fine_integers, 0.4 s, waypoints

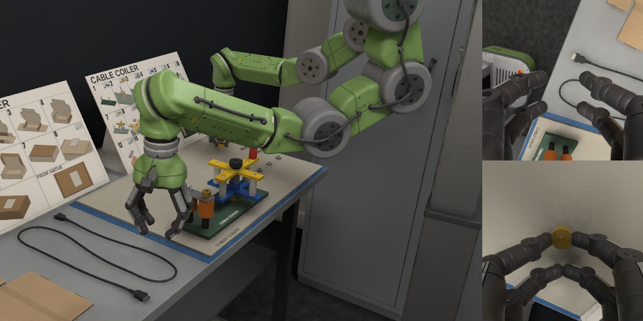R 599 -286 42, 0 0 -100, 89 46 0, 15, tips 18 -16 146, 18 15 146, -18 6 142, -18 -6 142. L 382 452 177, 1 -1 -100, 98 22 0, 32, tips 19 24 147, 18 -23 146, -18 -24 147, -18 24 146. Base. Camera -95 1259 737, 34 -85 -41, -91 -40 7
59853,-28649,4229,16306,26835,-29,1525,1821,-1621,14589,1842,1504,14584,-1842,571,14235,-1842,-629,14218,38219,45221,17704,19547,24497,-11,3153,1867,2409,14666,1842,-2344,14640,-1842,-2438,14670,-1842,2416,14645,0,0,0

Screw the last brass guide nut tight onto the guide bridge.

60876,-21374,6043,10524,29621,-20,57,1826,-436,14097,1842,-255,13880,-1842,-15,13923,-1842,33,13932,38234,45228,17690,19549,24500,-10,3185,1867,2417,14664,1842,-2377,14649,-1842,-2481,14640,-1842,2404,14651,-5,-19,-1
